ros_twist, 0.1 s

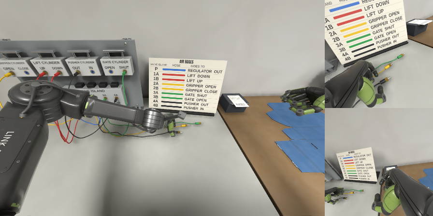R 412 -438 1087, 15 77 -62, 98 -18 1, 15, tips 17 25 106, 17 68 107, 6 43 74, -10 40 66, -21 39 59. L 476 -72 882, -5 -38 -93, -99 14 0, 16, tips 17 -25 107, 17 -69 108, 7 -43 74, -10 -41 66, -21 -39 59. Base. Camera 106 -5 1344, 76 -1 -65, -2 -100 0

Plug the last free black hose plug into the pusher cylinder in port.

right_twist: {linear: {x: 0.000, y: 0.000, z: 0.000}, angular: {x: 0.00, y: 0.00, z: 0.00}}
right_gripper: {position: 0.015}
right_thumb: {thumb_x: 0.000, thumb_y: 0.000, thumb_z: 0.000}
right_index: {index_x: 0.000, index_y: 0.000, index_z: 0.000}
right_middle: {middle_x: 0.000, middle_y: 0.000, middle_z: 0.000}
right_ring: {ring_x: 0.000, ring_y: 0.000, ring_z: 0.000}
right_little: {little_x: 0.000, little_y: 0.000, little_z: 0.000}
left_twist: {linear: {x: 0.011, y: -0.011, z: -0.019}, angular: {x: 0.02, y: 0.01, z: 0.15}}
left_gripper: {position: 0.016}
left_thumb: {thumb_x: 0.000, thumb_y: 0.000, thumb_z: 0.000}
left_index: {index_x: 0.000, index_y: 0.000, index_z: 0.000}
left_middle: {middle_x: 0.000, middle_y: 0.000, middle_z: 0.000}
left_ring: {ring_x: 0.000, ring_y: 0.000, ring_z: 0.000}
left_little: {little_x: 0.000, little_y: 0.000, little_z: 0.000}
cmd_vel: {linear: {x: 0.000, y: 0.000}, angular: {z: 0.00}}
